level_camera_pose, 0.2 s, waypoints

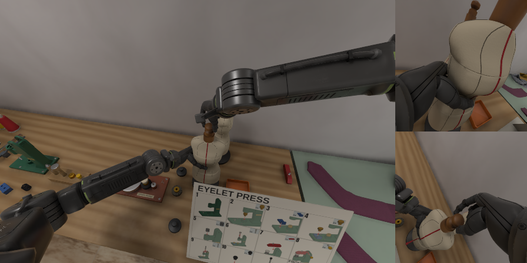R 36 343 349, 1 100 2, -34 -2 94, 10, tips 2 22 105, 25 51 105, 5 38 59, -9 35 52, -18 34 46. L 34 525 347, 86 47 -21, -24 0 -97, 58, tips 12 -7 105, 18 -81 107, 3 -74 106, -11 -76 103, -23 -76 91. Base. Camera 709, 0 73 69, 100 0 0
R509586337501600502466498594010t500500500i500500500m500500500r500500500l500500500 L509631337586547479476500403058t500500500i500500500m500500500r500500500l500500500 B500500500

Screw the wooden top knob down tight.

R509586337501600501466499594000t514510497i491492496m500500499l501500499 L509631337586547479477500403043t501473495i501504501m500510499r500504500
